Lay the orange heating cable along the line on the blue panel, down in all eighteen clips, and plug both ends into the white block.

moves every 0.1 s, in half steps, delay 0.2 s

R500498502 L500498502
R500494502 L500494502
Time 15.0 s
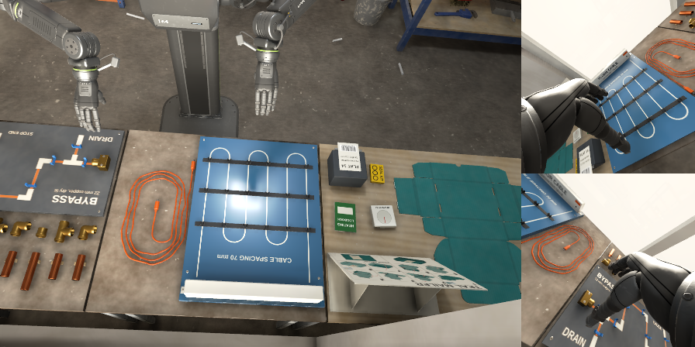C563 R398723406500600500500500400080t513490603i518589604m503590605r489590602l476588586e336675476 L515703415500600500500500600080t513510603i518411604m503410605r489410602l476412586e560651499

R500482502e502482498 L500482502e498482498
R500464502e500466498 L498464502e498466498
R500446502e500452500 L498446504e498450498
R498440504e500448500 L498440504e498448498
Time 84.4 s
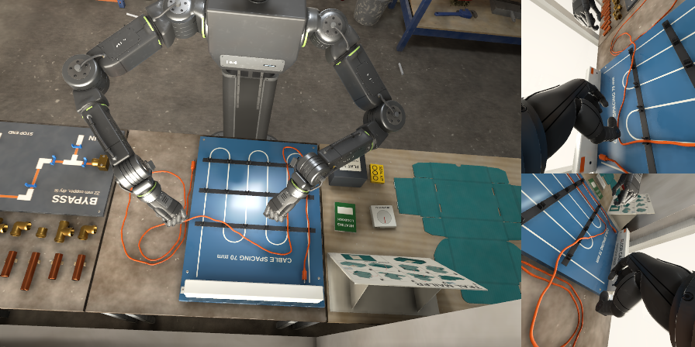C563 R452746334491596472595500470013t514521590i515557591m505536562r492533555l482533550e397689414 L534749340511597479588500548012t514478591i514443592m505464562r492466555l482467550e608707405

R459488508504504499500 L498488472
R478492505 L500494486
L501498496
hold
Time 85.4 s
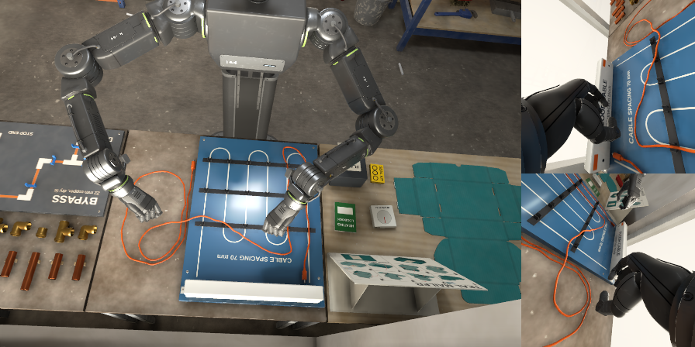C563 R438743336492597477594500466013t514521590i515557591m505536562r492533555l482533550e393687420 L532746329514597478584500555012t514478591i514443592m505464562r492466555l482467550e602706400

hold
R502498502 L503498504
hold
hold
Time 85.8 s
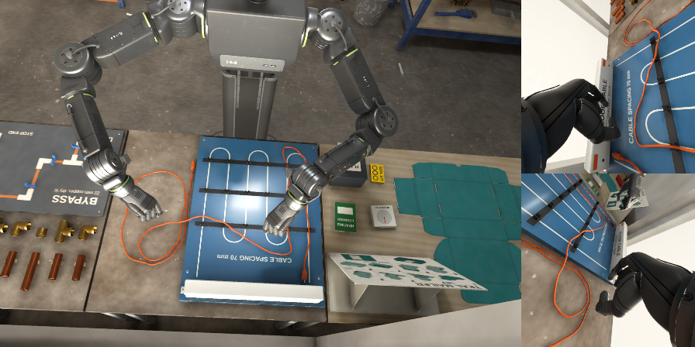C563 R438743336492597477594500466013t514521590i515557591m505536562r492533555l482533550e393685420 L533746329514597478584500555012t514478591i514443592m505464562r492466555l482467550e603706400

R501512504504512499500 L498510498500494498500
R501528506506524497500 L493520495497488496500
R499546508508540497500 L487534492495480495500
R497556508509548495500 L485540490493476495500
R497562510511554492500 L482546488493472495500
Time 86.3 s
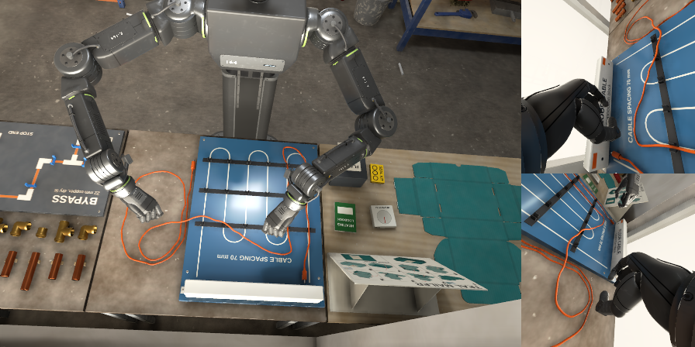C563 R438745336491597479592500461013t514521590i515557591m505536562r492533555l482533550e393686420 L532747329515596478582500557012t514478591i514443592m505464562r492466555l482467550e601707399

R499562510511556490500 L482546486493472493500
R499560510509558491500 L482548486493472493500
R499556510509558491500 L482546486491472493500
R499554510507558489500 L482544488493472493500e451522492
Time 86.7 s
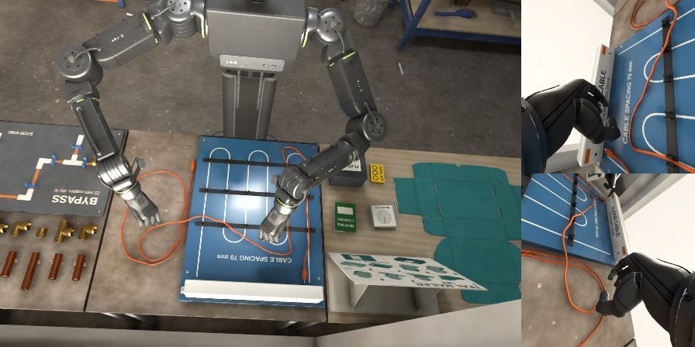C563 R438755338490599488576500435013t514521590i515557591m505536562r492533555l482533550e393688420 L529755326522595478572499570012t514478591i514443592m505464562r492466555l482467550e595712399

R499554510507556489500 L482540488493472493500
R499560508505548489500 L485540490495476493500
R499566506503538492500 L489546493495482495500
R499564504501524496500 L496552497
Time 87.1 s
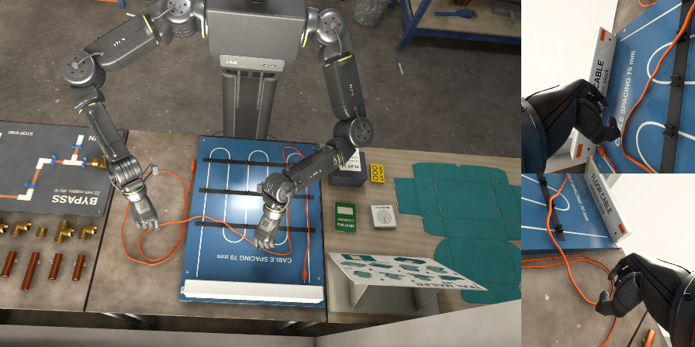C563 R437766339493600497549500413013t514521590i515557591m505536562r492533555l482533550e394692421 L526763324530593479559499581012t514478591i514443592m505464562r492466556l482467550e587716398

R503558504 L500554500498496498500
R503546504500504500500 L502546502
R503536504 L502536502
R501530504 L500530502
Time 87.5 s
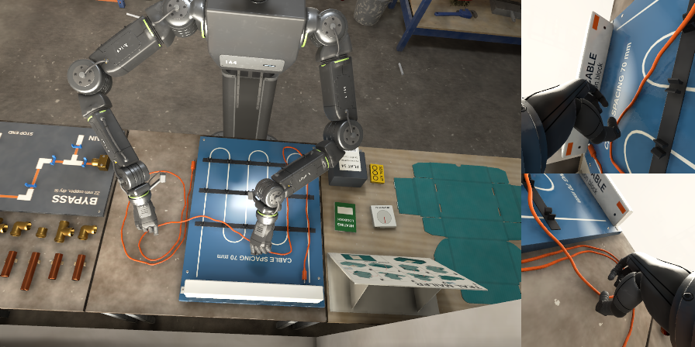C563 R437777340497600499533500405013t514521590i515557591m505536562r492533555l482533550e397699420 L525772322534592480552499585012t514478591i514443592m505464562r492466556l482467550e581720398

R500524502 L500524502
R502516502 L503516504
hold
L503504504
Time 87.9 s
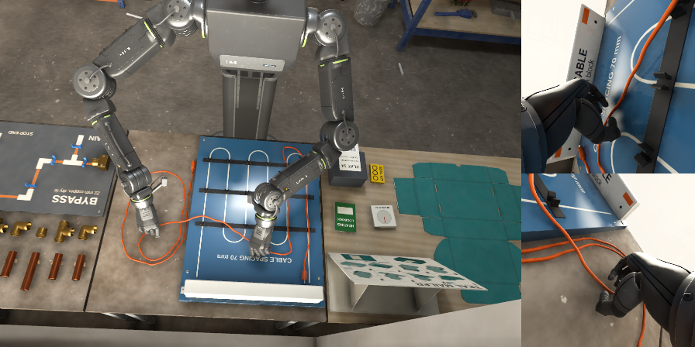C563 R437783340497600499532500405013t514521590i515557591m505536562r492533555l482533550e399702419 L525778322534592480552499585012t514478591i514443592m505464562r492466556l482467550e579722399

hold
hold
Rt501503500i500498500 Lt500497500i500502500
Rt500505500i500496500 Lt500495500i500505500
hold
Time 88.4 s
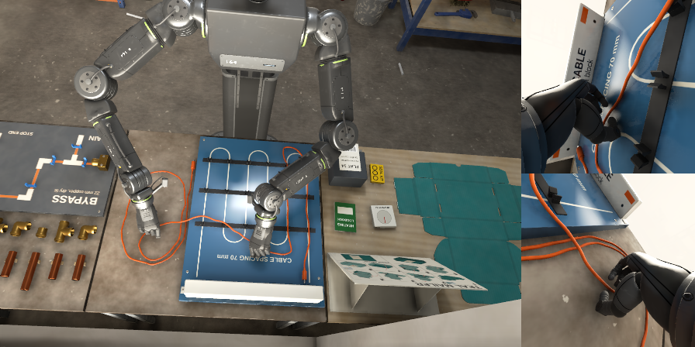C563 R437784340497600499532500405013t514521590i515557591m505536562r492533555l482533550e399703419 L525778322534592479552500585012t514478590i514443591m505464562r492466556l482467550e578722399

Rt500503500i500496501
Ri500496501 Li500504501
Rt500501500i500496501 Li500504501
Rt500502500i500495500 Lt500499500i500504501
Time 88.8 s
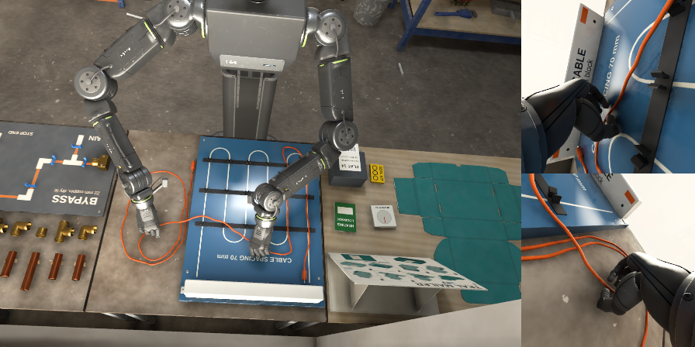C563 R437784340497600499532500405006t514526590i515553591m505536562r492533555l482533550e399703419 L525778322534592479552500585005t514473590i515447591m505464562r492466556l482467550e578722399

Rt500502500i501495500 Lt500498500i500504500
Rt500503500i501495500 Lt500497500i500505500
Rt500503500i500495500 Lt500497500
Rt500504500i500496500 Lt500497500i500504501
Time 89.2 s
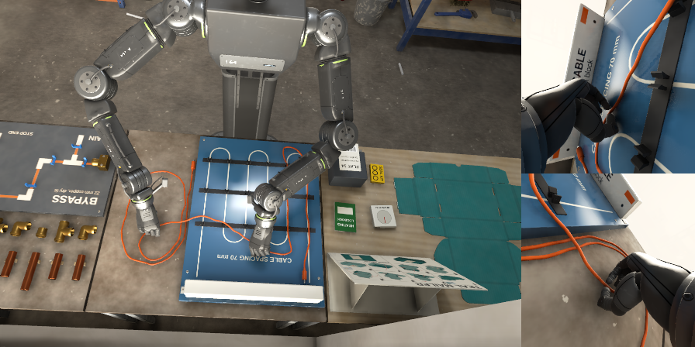C563 R437784340497600499532500405001t514528590i516548591m505536562r492533555l482533550e399703419 L525778322534592479552500585002t514472590i515450591m505464562r492466556l482467550e578722399

Rt500504500i500496500 Lt500497500i500504501
Rt500504500i501496500 Lt500497500
Rt500505500i501495499 Lt500496500i500504500
Rt500502498i500498498 Li501504500
Rt501506496i501494496m500500499r500501499l500500499 Lt501495500
Rt501510494i502491494m500500497r500500497l500500498 Lt500499499i500502499
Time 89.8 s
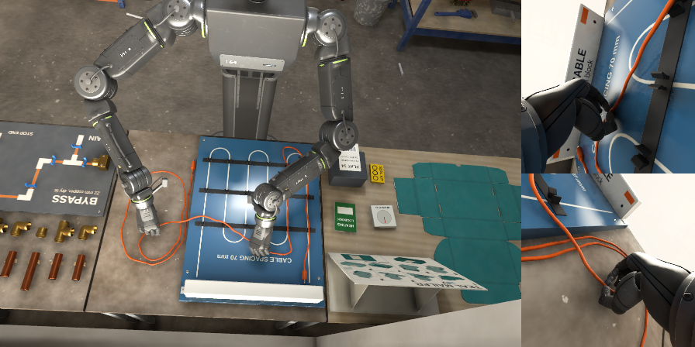C563 R437784340497600499532500405000t515531592i516545593m505536562r492533555l482533550e399703419 L525778322534592479552500585000t514468591i516455592m505464562r492466556l482467550e578722399

Ri502490495l501500498 Lt501495497i501505497m500500499r500500499
Rm500500497l501500498 Lt501492495i501508495m500500497r500500497l500500498
Rm500500497r500500498l501501498 Lt502490495i502509495l501500498
Rr500500498l500500498 Lm500500497
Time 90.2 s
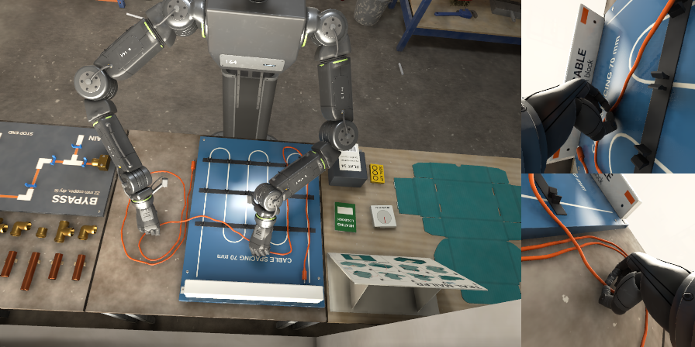C563 R437784340497600499532500405000t515531591i516544592m505536559r492534553l482533548e399703419 L525778322534592479552500585000t514468591i516455591m505464562r492466555l482467549e578722399

Rm500500497r500500498l500500498 Lm500500497r500500498l501499498
Rr500500498l500500498 Lr500500498l500500498
Rm500500497r500500498 Lm500500497r500500498
Rr500500498l500500498 Lr500500498l500500498
Rm500501498r499501498l500501498 Lm500500497r500500498
R502498502 L503500504r500500498l500499498
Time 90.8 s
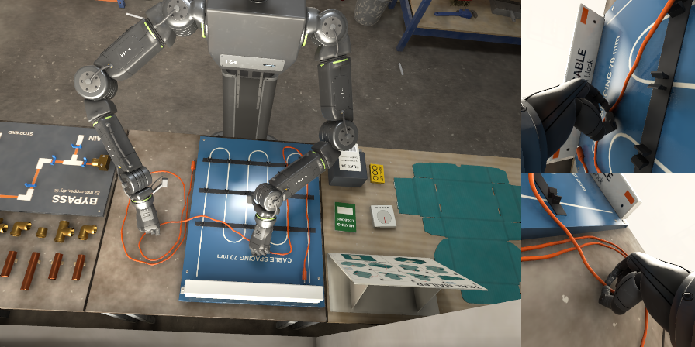C563 R437784340497600499532500405000t515531591i516544592m506536554r492533549l482533545e399703419 L525778322534592479552500585000t514468591i516455591m505464557r492466551l482467546e578722399

R502484502 L503484504m500500498r500499498
R502466502r500501499l500501499 L502468502m500499498
R502442500i502491494 L502458502t501492496i501508496l500499499
R504424501r500501499e480460505 L504462501t501495497i501505497r500499499
R506402497500502500500r500501500 L503470504500502500500i501505498
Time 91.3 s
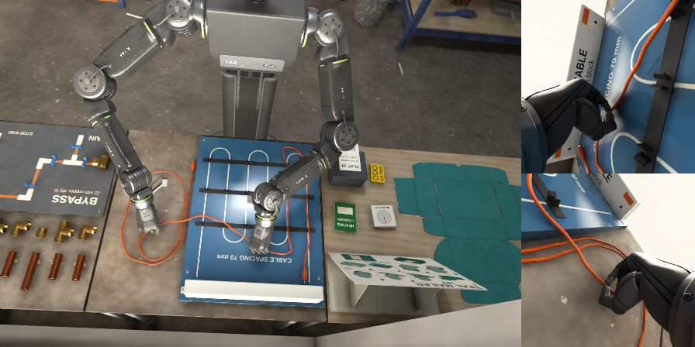C563 R437782340497600499532500405000t515531591i516544592m505537553r491534548l482534543e398702420 L525776322534592480552500585000t514468591i516455592m506463554r492466548l482466544e579722399

R509386495 L503478504500504500500m500500501
R513374488500504498500r500501500 L503484504500506502500r500500501l500501501
R515370488502506498500 L503488504500506502500m500500502
R518370485502508498500 L503488504500508502500
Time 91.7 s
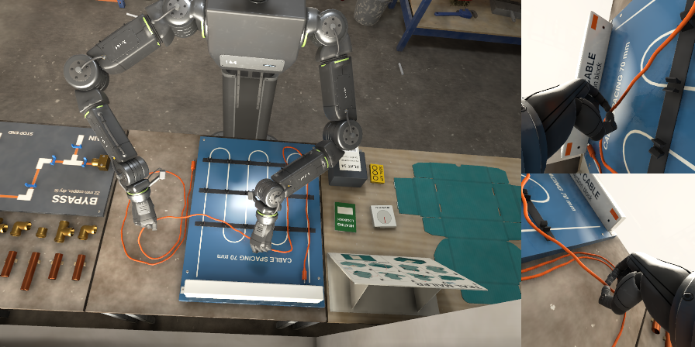C563 R438767339497600499532500405000t515531591i516544592m505537553r492535547l482535542e395694421 L525771323534592479553500585000t514468591i516455592m506463553r492465547l482465543e581720398

R522372481502508500500e502456482 L503488506500508500500
R529376472500510498500e512456468 L503488506500510500500
R538380465500512498500e522462457 L503490506502510502500
R547388455500516498500e535470445 L503490506502510502500
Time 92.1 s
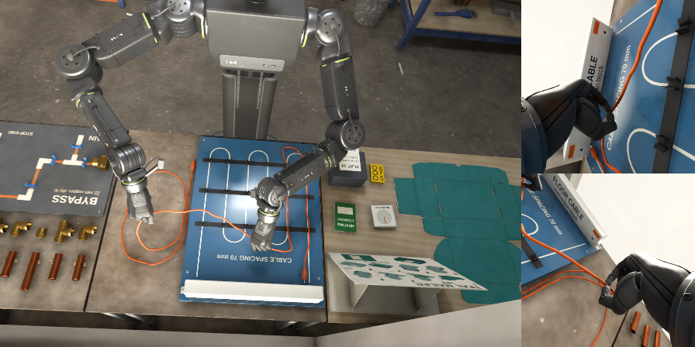C563 R440744336498600500527500404000t515531591i516544592m505537553r492536547l482535542e393687420 L525769323532592478557500582000t514468591i516455592m506463555r492465549l482466544e583719398

R556394450502518498500e546468435 L505490505500510502500
R563400445502520498500 L503490506500512502500
R572402446500524498500 L503492506500514502500
R580408447500528498500 L503496508502518502500e516486498
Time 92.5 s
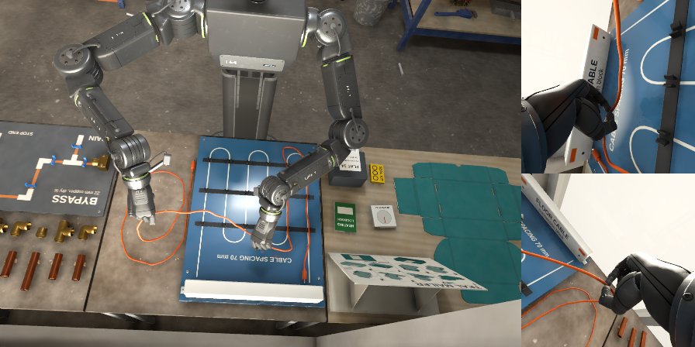C563 R447724329499600500519500402000t515531591i516544592m505537553r492536547l482535542e398680412 L525767324530592477561499579000t514468591i516455592m506463555r492465549l482466544e585718398

R587416454499532496500e584444430 L505498509502522502500e520484497
R595426467499532496500e581426443 L506500511503528504500
R597434487497526494500e573414458 L506504515503536506500
R583448533497516494500e537414489 L504504516505538505500
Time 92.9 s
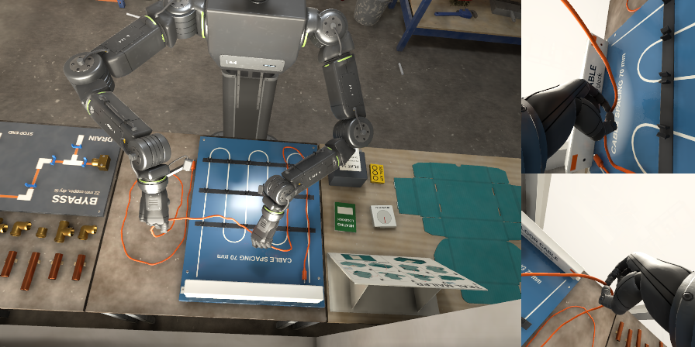C563 R460708319501600501503501400000t515531591i516544592m505537553r492536547l482535542e410673400 L525766324527593475569499572000t514468591i516455592m506463555r492465549l482466544e588716398

R565462578497504494500e502416516 L506504515504536503500
R541478612499498496500e476424535 L504502514504532501500
R524488622501494496500e467442541 L502502512502526502500
R513494611502492498500e469452540 L501502510502522502500
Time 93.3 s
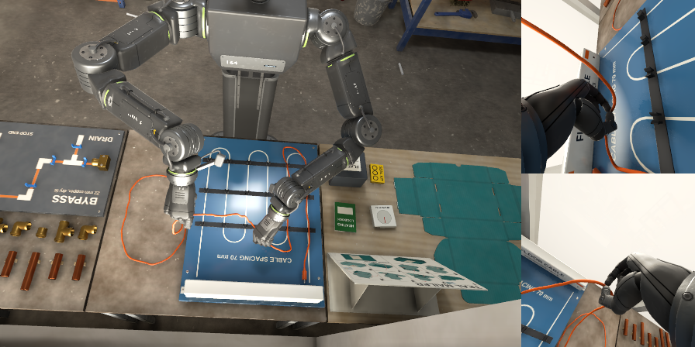C563 R476699322504600499491500400000t515531591i516544592m505537553r492536547l482535542e418658396 L526768326519594472583500555000t514468591i516455592m506463555r492465549l482466544e593714399

R509498596502492498500e471466536 L503502506502516502500
R506498574502494498500e477480527 L503500506502512502500
R503500554e482492518 L501500504502508502500
R500500532502496500500
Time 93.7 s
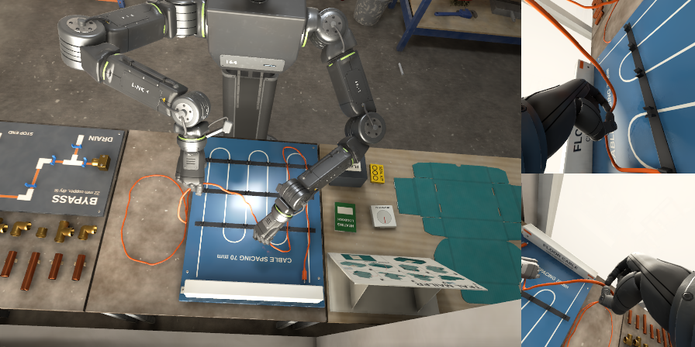C563 R479697341506600499495499400000t515531591i516544592m505537553r492536547l482535542e412648403 L526768328514595471590500543000t514468591i516455592m506463555r492465549l482466544e595711398

R500500516 L498500502500502500500
hold
hold
hold
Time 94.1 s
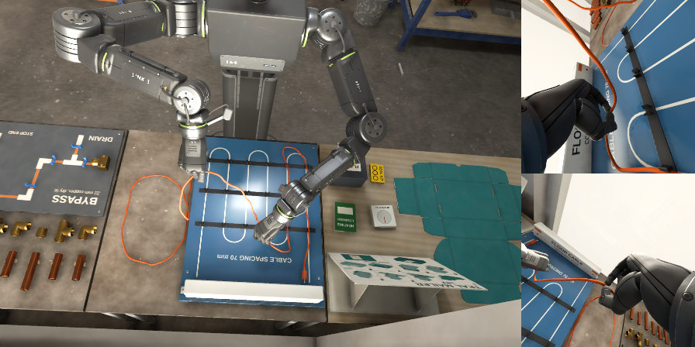C563 R480697348507600500497500400000t515531591i516544592m505537553r492536547l482535542e409647406 L526768328512595472592500540000t514468591i516455592m506463555r492465549l482466544e596711398

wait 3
R499500504
hold
hold
R500498502
hold
R500498502
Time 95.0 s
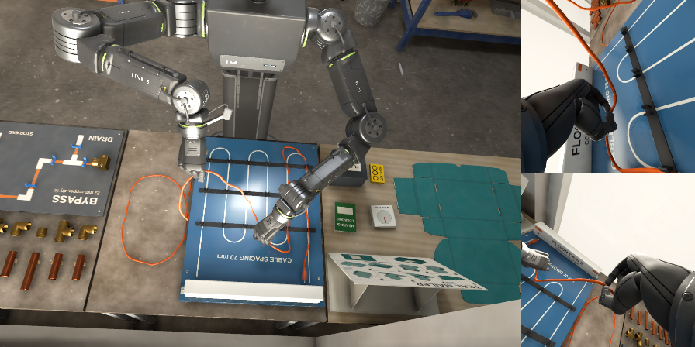C563 R480697348507600500497500400000t515531591i516544592m505537553r492536547l482535542e409647406 L526768328513595471592500540000t514468591i516455592m506463555r492465549l482466544e596711398

R510498511500496500500 L501498504500502500500
R525498525500492498500 L503498504500506500500
R547500546500482498500 L503500506500510500500
R568500568499474496500 L503502508502516502500
R582500586499468496500 L503502510502520502500
R588502597501464496500e526486484 L503502510502522502500
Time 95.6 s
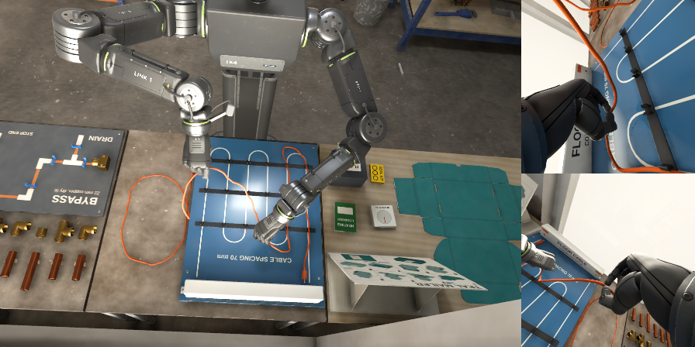C563 R483697351507600500502500400000t515531591i516544592m505537553r492536547l482535542e410647406 L526768328512595471593500537000t514468591i516455592m506463555r492465549l482466544e596711398

R583506606504462497500e528486484 L503502510502524502500
R576510613508460499500e530488484 L502502512504526501500
R564524615518460502500e534492481 L504502512504528501500
R553540610531462508500e541502472 L502502512504528501500
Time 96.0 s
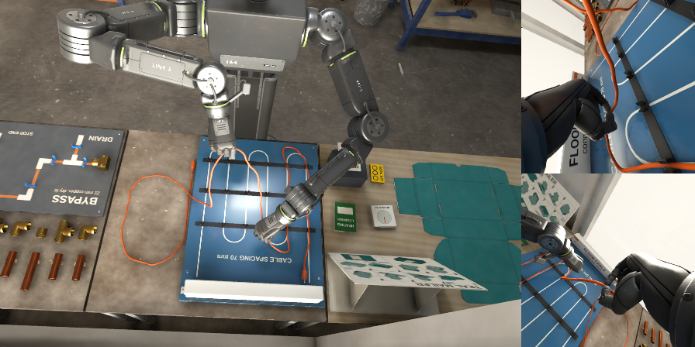C563 R498698367509600502522500402000t515531591i516544592m505537553r492536547l482535542e414645403 L527769330507596471597500525000t514468591i516455592m506463555r492465549l482466544e597709398

R544558603544464514500e550512463 L504502512504526499500
R537572596549466520500 L501504510504524499500
R530584593547466518500 L501502508502520500500
R522594590538468515500 L501502506502514500500
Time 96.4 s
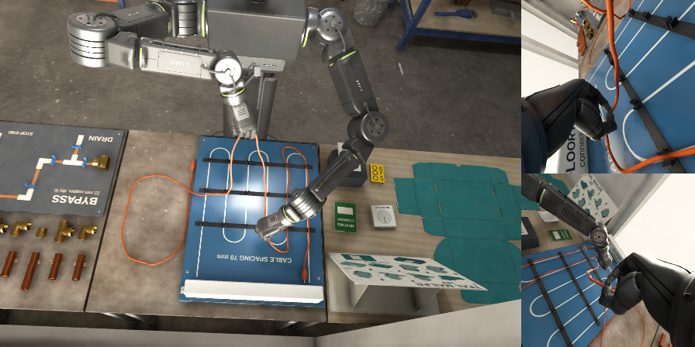C563 R507704386503598518543516411000t515531591i516544592m505537553r492536547l482535542e421644399 L527770332502596473600500508000t514468591i516455592m506463555r492465549l482466544e596709397

R514602587527470508500 L501500506502510500500
R507608582513474504500
R502614574504478501500 L499498504500502500500
R501618566500480500500e545574474
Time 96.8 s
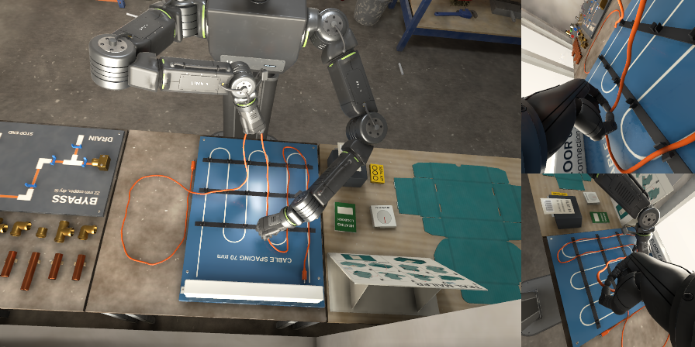C563 R512720402487591540556540428000t515531591i516544592m505537553r492536547l482535542e431652391 L527771332500597474600500498000t514468591i516455592m506463555r492465549l482466544e595710397

R501622556502484500500e537582477
R504624548502490498500e536596483
R507622539503494496500e529602492
R512616529
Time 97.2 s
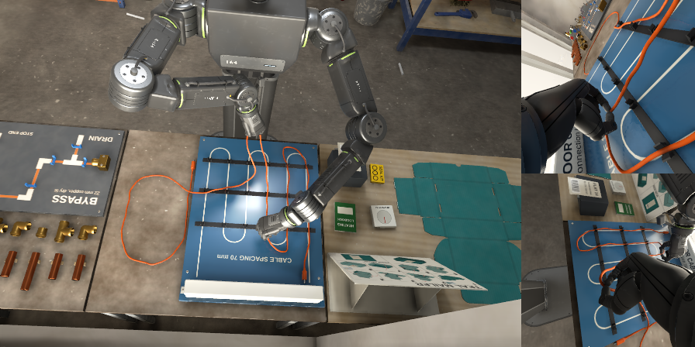C563 R512741414481589540565542437000t515531591i516544592m505537553r492536547l482535542e438665386 L527770333499597474600500497000t514468591i516455592m506463555r492465549l482466544e595710397

R517600520497500490500
R524584511490504485500
R529564504481506478500
R530548500472508473500
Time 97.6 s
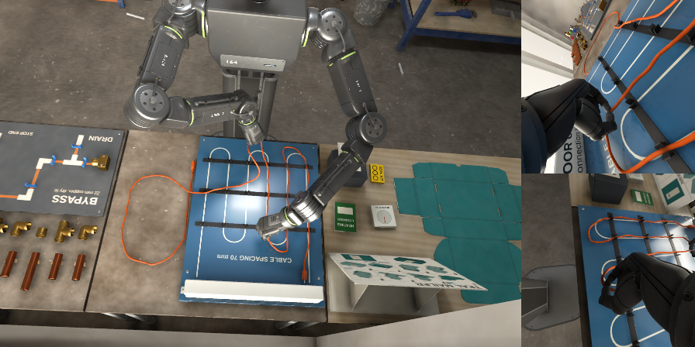C563 R514761419482589541567542439000t515531591i516544592m505537553r492536547l482535542e443683385 L527770333499597474600500497000t514468591i516455592m506463555r492465549l482466544e595710397

R530534498468508472500
R530526496468508470500
R527518494470508474500e491558523
R524512495475506477500e495546521
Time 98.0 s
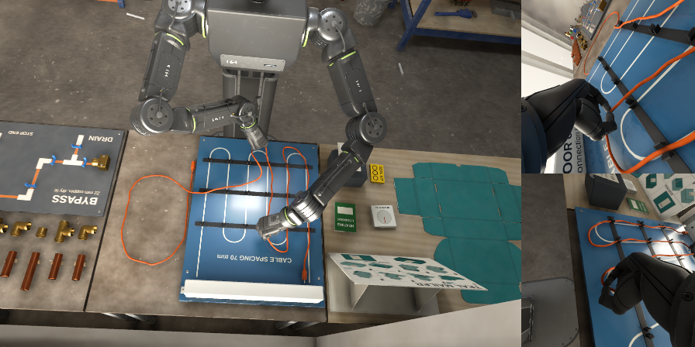C563 R520771419496596529570524432000t515531591i516544592m505537553r492536547l482535542e443697389 L527771333499597474600500497000t514468591i516455592m506463555r492465549l482466544e595710397

R518506496482504482500e498532514
hold
hold
hold
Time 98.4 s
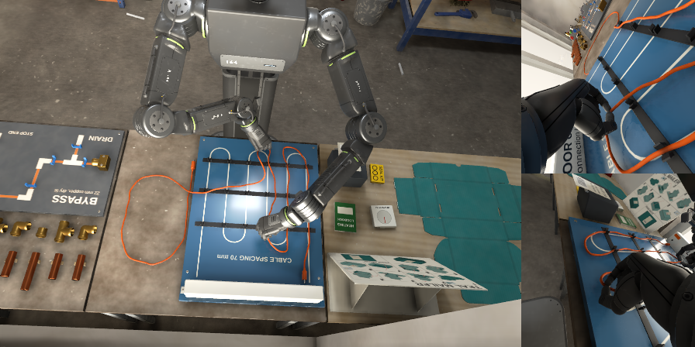C563 R525774418511598514569503428000t515531591i516544592m505537553r492536547l482535542e442706392 L527771333499597474600500497000t514468591i516455592m506463555r492465549l482466544e595710397

R498500502
hold
hold
hold
R498500500 L498498502
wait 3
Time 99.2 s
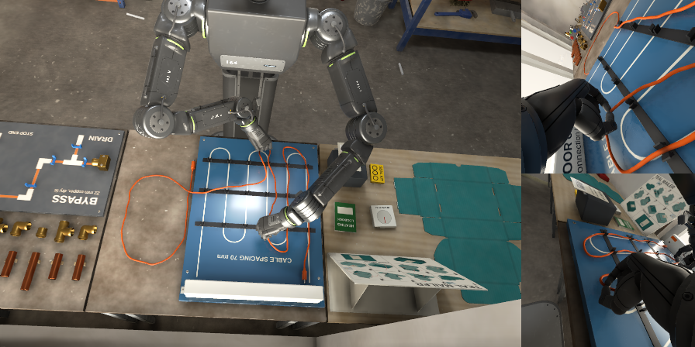C563 R525775418513598513569501428000t515531591i516544592m505537553r492536547l482535542e441707393 L527771333499597474600500497000t514468591i516455592m506463555r492465549l482466544e595710397

Rt501509495i502493495l500500501
Rt500502498i500501498m500500504r500498502
Rt499494499i498510499m500499508r500499504l501499504
Rt499491500i497513500m500500507r500499505l501498504
Rt499489500i497512500m500500505r500499504
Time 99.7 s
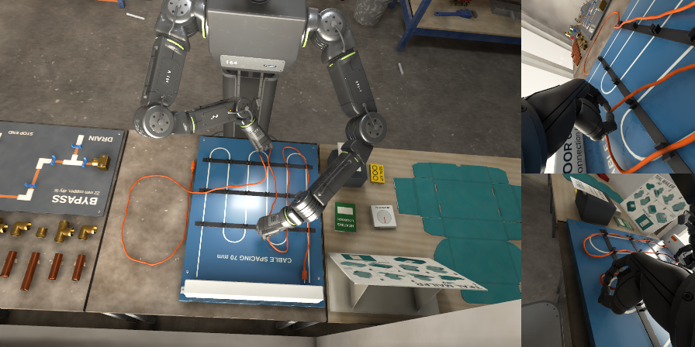C563 R525775418513598513569501427000t515531591i518545591m506537555r492535548l482535543e441707393 L527770333499597474600500497000t514468591i516455592m506463555r492465549l482466544e595710397

Rt500494500i499506500m500500503r500500502
Rt500498500r500500502l500500501
Rr500500502l500500501
R500488502l500500501
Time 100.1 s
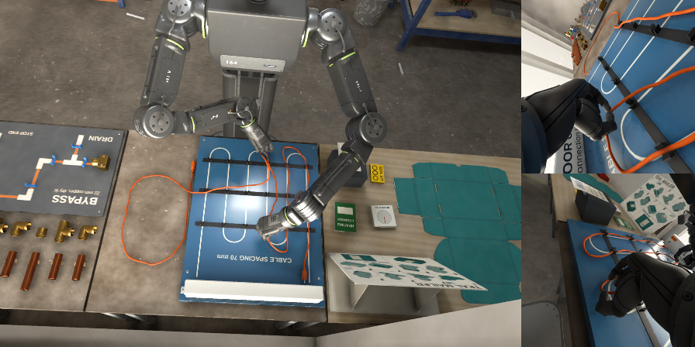C563 R525775418513598513569501428013t514521590i514558591m505536562r492534553l482533547e441707393 L527770333499597474600500497000t514468591i516455592m506463555r492465549l482466544e595710397

R500466502r500500502l500500501
R500448498496492503500l500500501
R501444492493476505500r500500501l500500501e506436473
R500454488489460508500l500500501e514416468
R502468486485448510500l500500501e514416470
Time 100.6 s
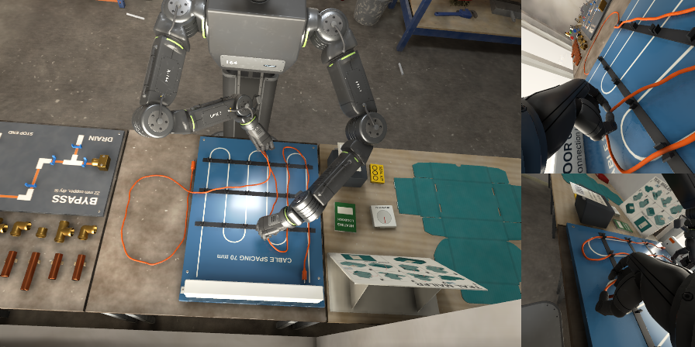C563 R525770417512598512570500428013t514521591i515558591m505536562r492534555l482533548e441705392 L527770333499597474600500497000t514468591i516455592m506463555r492465549l482466544e595710397

R502480484483440510500e505430479
R502488482483438510500e502442486
R502494482483438508500e499454490
R502498482480438505500e501458492 L498498502
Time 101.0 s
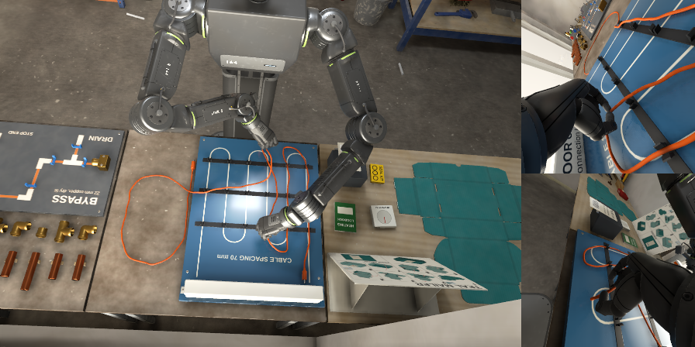C563 R525764415504600506587500450013t514521591i515558591m505536562r492534555l482533549e443692387 L527771333499597475600500497000t514468591i516455592m506463555r492465549l482466544e595710397

R500502482480440503500e497466494
R500506484482442502500e499474496
R500508488484450500500e500484498
R501508490488460500500e504486497
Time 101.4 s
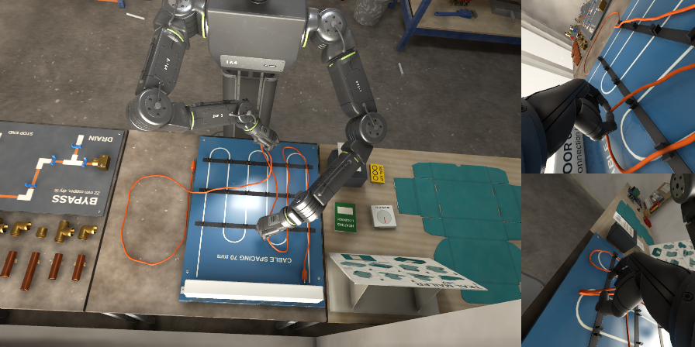C563 R526763411499600495599500486013t514521591i515558591m505536562r492534555l482533550e444684385 L527770333499597474600500497000t514468591i516455592m506463555r492465549l482466544e595710397

R499508494492474499500e504494499
Re500498500
hold
hold
